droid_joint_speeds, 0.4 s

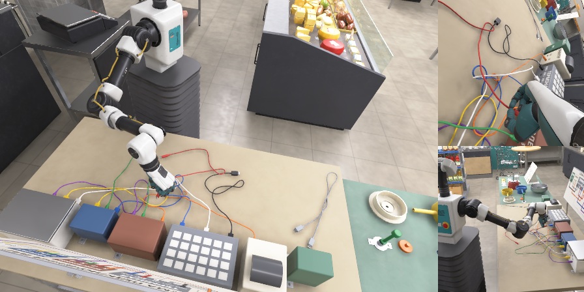R joints 14 61 88 58 -75 -27, 441 -579 89, -16 -31 -94, 91 33 -26, 0, tips 18 38 106, 19 55 108, 7 44 67, -10 42 60, -22 40 54. Torso joints 328. Base. Camera 831 -887 910, -30 59 -75, 85 52 7

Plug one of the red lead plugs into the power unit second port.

[-0.03, 0.02, 0.08, -0.01, -0.01, 0.07, 1.00, 0.000, 0.000, 0.000, 0.000, 0.000, 0.000, 0.000, 0.000, 0.000, 0.000, 0.000, 0.000, 0.000, 0.000, 0.000, 0.000, 0.015, -0.044, 0.000]
